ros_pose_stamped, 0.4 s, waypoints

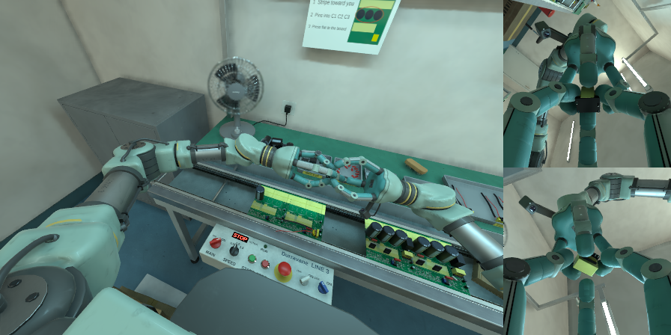R 509 -6 340, -13 98 12, -66 -17 74, 33, tips 0 -25 146, 21 13 147, -22 12 147. L 506 10 338, 0 -100 -1, 97 -1 26, 19, tips 0 18 145, 15 -8 146, -15 -8 146. Base. Head 22 42. Camera 104 74 680, 69 26 -68, 38 -93 3
right_pose: {position: {x: 0.5087, y: -0.0057, z: 0.3396}, orientation: {x: -0.280, y: 0.603, z: 0.713, w: 0.223}}
right_gripper: {position: 0.0333}
right_thumb: {thumb_x: 0.0000, thumb_y: -0.0246, thumb_z: 0.1465}
right_index: {index_x: 0.0211, index_y: 0.0126, index_z: 0.1468}
right_middle: {middle_x: -0.0217, middle_y: 0.0119, middle_z: 0.1466}
left_pose: {position: {x: 0.5059, y: 0.0099, z: 0.3383}, orientation: {x: 0.566, y: 0.432, z: -0.427, w: 0.557}}
left_gripper: {position: 0.0185}
left_thumb: {thumb_x: 0.0000, thumb_y: 0.0179, thumb_z: 0.1453}
left_index: {index_x: 0.0154, index_y: -0.0076, index_z: 0.1457}
left_middle: {middle_x: -0.0148, middle_y: -0.0076, middle_z: 0.1457}
base: {forward: 0.0000, left: 0.0000, turn_left: 0.000}
head: {pan: 0.385, tilt: 0.734}

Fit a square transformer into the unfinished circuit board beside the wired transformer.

right_pose: {position: {x: 0.5088, y: -0.0041, z: 0.3400}, orientation: {x: -0.279, y: 0.604, z: 0.713, w: 0.223}}
right_gripper: {position: 0.0269}
right_thumb: {thumb_x: 0.0000, thumb_y: -0.0196, thumb_z: 0.1465}
right_index: {index_x: 0.0161, index_y: 0.0096, index_z: 0.1468}
right_middle: {middle_x: -0.0167, middle_y: 0.0099, middle_z: 0.1466}
left_pose: {position: {x: 0.5064, y: 0.0100, z: 0.3379}, orientation: {x: 0.567, y: 0.432, z: -0.427, w: 0.557}}
left_gripper: {position: 0.0034}
left_thumb: {thumb_x: 0.0000, thumb_y: 0.0107, thumb_z: 0.1425}
left_index: {index_x: 0.0087, index_y: -0.0005, index_z: 0.1417}
left_middle: {middle_x: -0.0110, middle_y: -0.0039, middle_z: 0.1434}
base: {forward: 0.0000, left: -0.0001, turn_left: 0.000}
head: {pan: 0.384, tilt: 0.734}
